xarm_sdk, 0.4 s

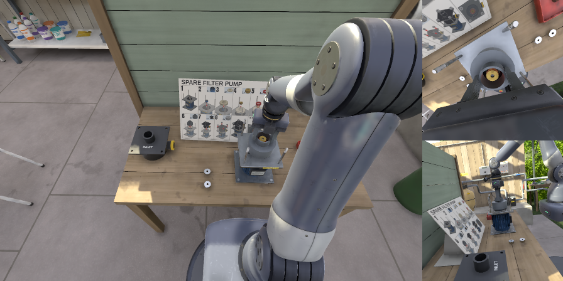R 450 -22 226, 0 0 -100, -17 -98 0, 54. Base. Camera 14 156 799, 59 2 -81, 4 -100 0
arm.set_servo_cartesian([450.4, -22.0, 226.0, -179.9, 0.2, -10.0])
arm.set_gripper_position(421)
base.move(0.0, 0.0, 0.0)

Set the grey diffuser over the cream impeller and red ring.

arm.set_servo_cartesian([450.7, -21.4, 221.0, -179.9, 0.2, -10.0])
arm.set_gripper_position(344)
